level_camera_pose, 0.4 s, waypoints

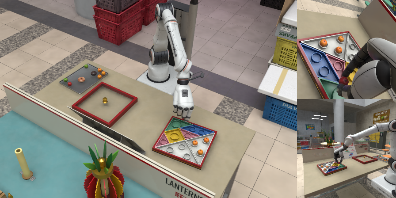R 234 1254 1287, -2 100 1, 7 1 -100, 10, tips 22 44 176, 22 85 178, 9 64 89, -15 61 80, -31 59 73. Base. Camera 1348, 2 66 75, 100 -2 0
R558814572498600501507501400010t500500500i500500500m500500500r500500500l500500500 B500500500

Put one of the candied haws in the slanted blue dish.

R581816560500600501525501403000t501510497i502490497r500500499l501500500
